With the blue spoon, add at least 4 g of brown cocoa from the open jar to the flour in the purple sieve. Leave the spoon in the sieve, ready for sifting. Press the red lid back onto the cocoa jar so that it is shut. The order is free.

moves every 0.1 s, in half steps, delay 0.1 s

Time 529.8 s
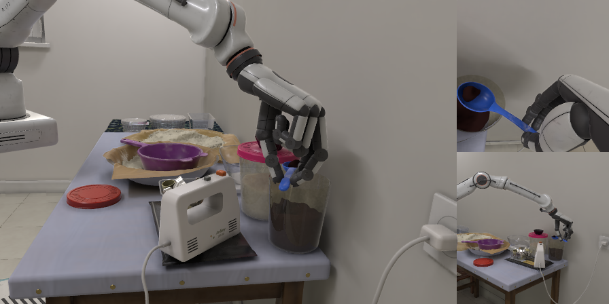C515 R534548412503599488595493468010t521549676i534580678m509581678r486561580l469559573e412458474

hold
R498496501
hold
hold
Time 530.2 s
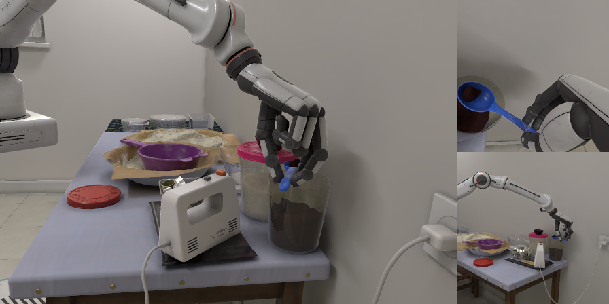C515 R534548412503599488594493468010t521549676i534580678m509581678r486561580l469559573e412458474

hold
R496498501
hold
hold
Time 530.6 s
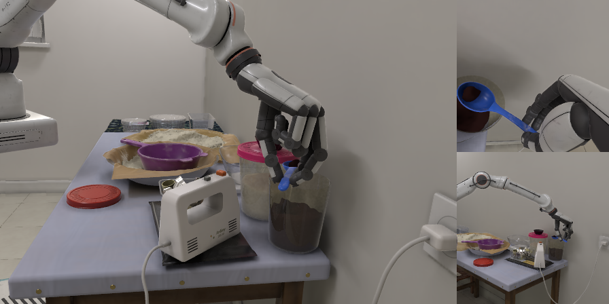C515 R534548412503599488594493468010t521549676i534580678m509581678r486561580l469559573e412458474

hold
R500496503498498501500
R503490503491496502500
R508482506484494503500
R512476508478492506500
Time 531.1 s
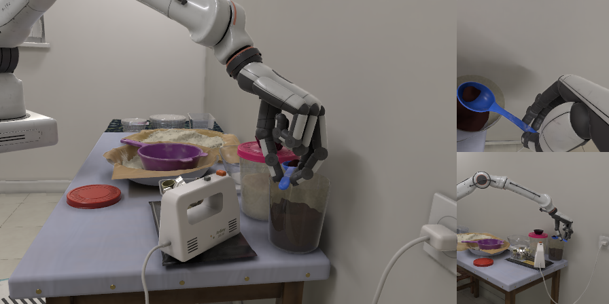C515 R534547412503599485595493469010t521549676i534580678m509581678r486561580l469559573e412458475

R515472508471490509500
R518470508467488510500
R518470511465486509500
R518470511465486509500
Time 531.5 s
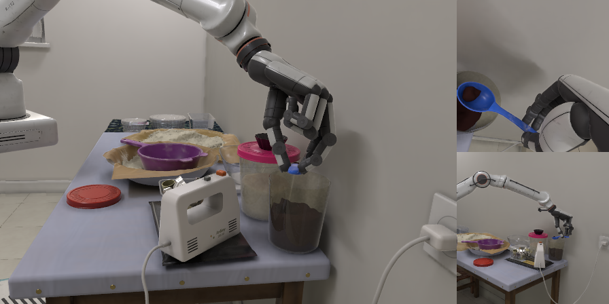C515 R538542412499594466597493477010t521549676i534580678m509581678r486561580l469559573e414457479

R516474512466486506500t503515496m499493497
R516478515464486505500
R513486518464486505500
R514490522466484503500
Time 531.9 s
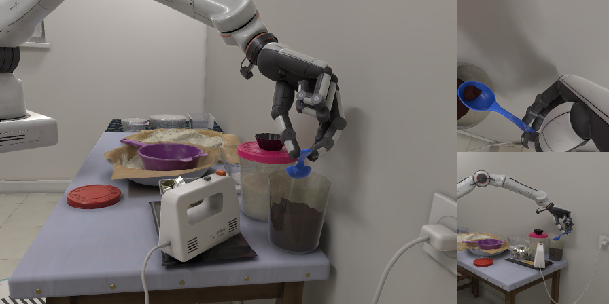C515 R541536413499582443599494489011t521548677i534580678m508580678r486561580l469559573e415455484

R513494524466484503500
R511494522466484503500
R510502521469484501500
R506508519472484498500
